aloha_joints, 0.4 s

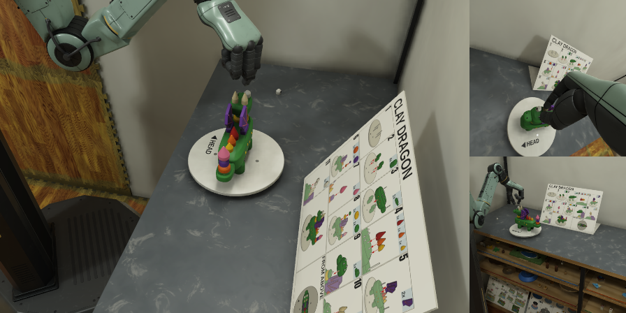R joints 22 14 119 -26 -104 33, 524 -263 208, 0 0 -100, 37 -93 0, 1, tips 20 42 148, 21 71 150, 8 53 89, -13 48 79. Torso joints 704. Base. Camera 251 -992 715, 24 68 -69, 94 -34 -1
[0.388, 0.246, 2.075, -0.462, -1.814, 0.576, 0.01, 0.020, 0.042, 0.148, 0.021, 0.071, 0.150, 0.008, 0.053, 0.089, -0.013, 0.048, 0.079, 0.704, 0.000, 0.000, 0.000]

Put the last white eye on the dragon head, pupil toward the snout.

[0.389, 0.255, 2.083, -0.464, -1.831, 0.567, 0.01, 0.020, 0.042, 0.148, 0.021, 0.071, 0.150, 0.008, 0.053, 0.090, -0.013, 0.048, 0.079, 0.704, 0.000, 0.000, 0.000]
